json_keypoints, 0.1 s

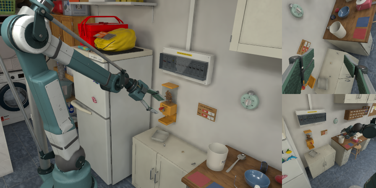R 655 33 1260, 69 -34 -64, -73 -29 -62, 90. Camera -298 -848 1845, 63 69 -37, 75 -67 3
{"arm": {"points": [572.8, 74.5, 1337.2, 695.0, 49.4, 1294.3, 615.3, 17.3, 1226.2]}}

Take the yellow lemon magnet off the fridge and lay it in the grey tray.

{"arm": {"points": [568.3, 105.3, 1304.2, 690.9, 85.1, 1261.7, 616.1, 39.4, 1201.2]}}
